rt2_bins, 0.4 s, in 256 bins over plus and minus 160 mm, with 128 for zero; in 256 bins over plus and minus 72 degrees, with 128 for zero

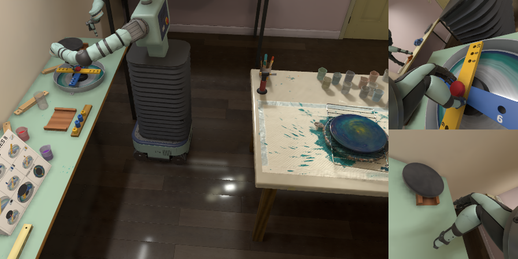R 474 -140 165, 0 1 -100, 71 -70 0, 81, tips 13 -10 103, 18 89 104, 3 90 105. L 485 175 78, 1 1 -100, 48 88 1, 43, tips 13 -11 104, 18 -67 105, 3 -67 105. Base. Camera -535 1916 1376, 10 -70 -71, -99 -14 0

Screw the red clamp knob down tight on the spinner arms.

0 128 128 128 128 128 128 0 128 128 128 128 128 128 128 128 128 128 129 127 128 128 203 118 128 128 128 128 128 128 128 128 128 128 128 128
